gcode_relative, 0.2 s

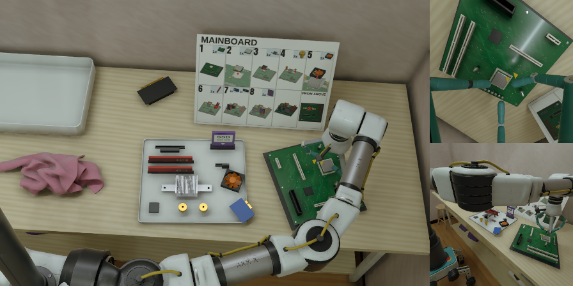R 597 -629 49, 8 -6 -99, 90 44 5, 47, tips 0 -30 167, 26 15 167, -26 15 167. Base. Camera -183 -371 1472, 48 6 -88, 17 -99 3

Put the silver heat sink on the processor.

G91 G1 X0.6 Y-0.6 Z14.6 A-2.0 B-2.5 C0.0 S47.3
